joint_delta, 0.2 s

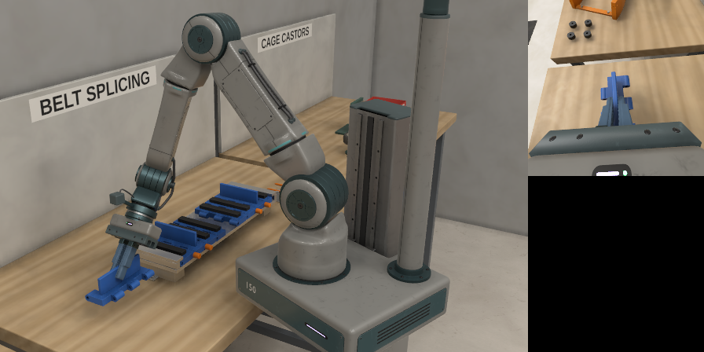R joints 70 33 8 130 73 37 29, 370 -285 106, 60 23 -77, 36 -93 0, 7. Torso joints 601. Base. Camera 884 839 802, -59 -72 -36, -77 63 0

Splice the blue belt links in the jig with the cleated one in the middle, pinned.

R538444479540537504517493 B500500500
